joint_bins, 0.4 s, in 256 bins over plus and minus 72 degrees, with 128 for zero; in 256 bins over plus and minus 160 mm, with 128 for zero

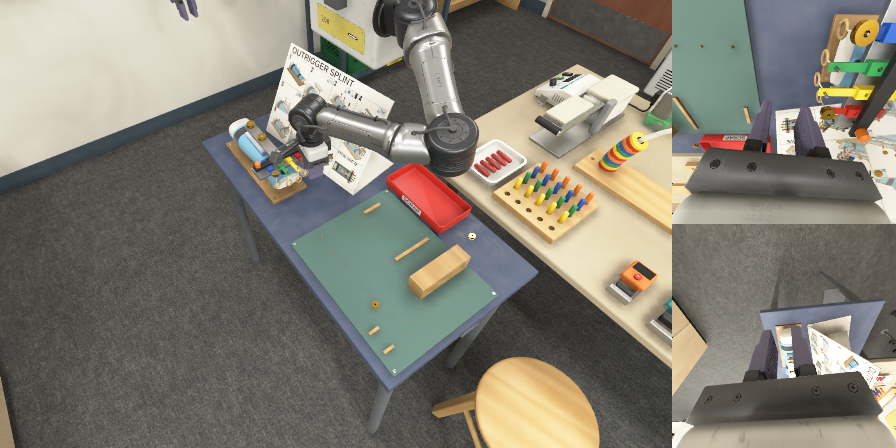R joints 134 74 -124 127 -76 90 -41, 380 -360 341, 0 0 -100, -100 -1 0, 20. L joints 72 60 -87 129 76 -86 56, 389 249 164, 0 0 -100, -24 -97 0, 30. Torso joints 358. Base. Camera 817 871 927, -38 -46 -80, -77 64 -1

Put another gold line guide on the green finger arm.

128 128 128 128 128 128 128 55 127 144 123 114 129 140 99 82 127 128 128 128
